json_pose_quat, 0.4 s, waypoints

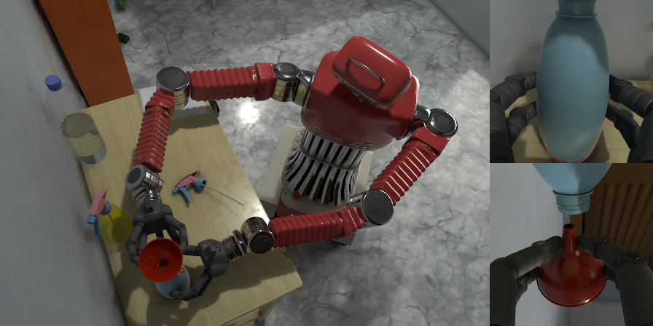R 817 -323 944, 74 62 27, -64 77 0, 11, tips 18 -15 146, 18 12 147, -18 43 147, -18 -44 146. L 824 -315 798, 70 -68 -21, -70 -72 1, 57, tips 17 37 146, 18 -36 146, -18 -40 146, -18 41 145. Camera 982 -126 1750, -49 -12 -87, -34 94 6
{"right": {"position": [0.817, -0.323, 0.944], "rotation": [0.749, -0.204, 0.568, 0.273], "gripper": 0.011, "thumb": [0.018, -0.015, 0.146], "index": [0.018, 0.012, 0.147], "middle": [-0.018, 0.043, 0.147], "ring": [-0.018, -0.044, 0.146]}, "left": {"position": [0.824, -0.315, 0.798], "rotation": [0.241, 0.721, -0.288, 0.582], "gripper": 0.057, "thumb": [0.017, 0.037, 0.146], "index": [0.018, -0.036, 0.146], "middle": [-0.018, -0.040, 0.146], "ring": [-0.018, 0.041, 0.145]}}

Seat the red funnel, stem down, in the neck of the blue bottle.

{"right": {"position": [0.815, -0.321, 0.937], "rotation": [0.750, -0.205, 0.568, 0.271], "gripper": 0.000, "thumb": [0.018, -0.006, 0.142], "index": [0.018, -0.005, 0.140], "middle": [-0.018, 0.028, 0.145], "ring": [-0.018, -0.027, 0.145]}, "left": {"position": [0.826, -0.315, 0.794], "rotation": [0.238, 0.721, -0.286, 0.585], "gripper": 0.043, "thumb": [0.017, 0.003, 0.135], "index": [0.023, 0.014, 0.125], "middle": [-0.013, 0.012, 0.124], "ring": [-0.013, -0.011, 0.125]}}
